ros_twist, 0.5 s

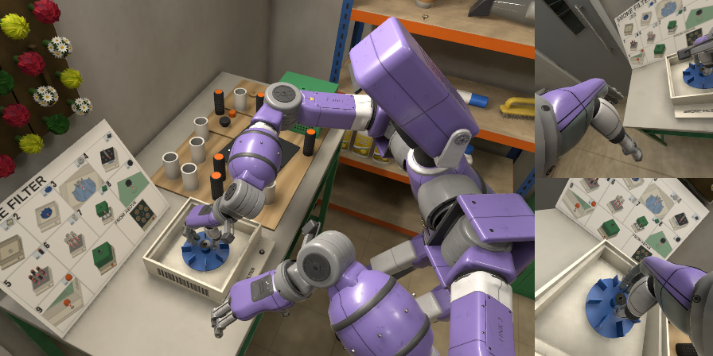R 600 -11 62, 0 0 -100, 89 -47 0, 33, tips 15 22 124, 23 70 125, 6 70 125, -10 40 62. L 504 254 202, 0 0 -100, -100 0 0, 96, tips 15 12 123, 21 -106 124, 4 -106 125, -13 -107 122. Base. Camera 536 566 882, -11 -69 -72, -99 11 4

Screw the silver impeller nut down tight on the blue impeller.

right_twist: {linear: {x: -0.002, y: 0.000, z: -0.001}, angular: {x: 0.00, y: 0.00, z: 1.99}}
right_gripper: {position: 0.032}
right_thumb: {thumb_x: -0.001, thumb_y: 0.004, thumb_z: 0.000}
right_index: {index_x: 0.000, index_y: 0.000, index_z: 0.000}
right_middle: {middle_x: 0.002, middle_y: -0.001, middle_z: 0.000}
right_ring: {ring_x: 0.000, ring_y: -0.001, ring_z: 0.003}
left_twist: {linear: {x: 0.000, y: 0.000, z: 0.000}, angular: {x: 0.00, y: 0.00, z: 0.00}}
left_gripper: {position: 0.096}
left_thumb: {thumb_x: 0.000, thumb_y: 0.000, thumb_z: 0.000}
left_index: {index_x: 0.000, index_y: 0.000, index_z: 0.000}
left_middle: {middle_x: 0.000, middle_y: 0.000, middle_z: 0.000}
left_ring: {ring_x: 0.000, ring_y: 0.000, ring_z: 0.000}
cmd_vel: {linear: {x: 0.000, y: 0.000}, angular: {z: 0.000}}
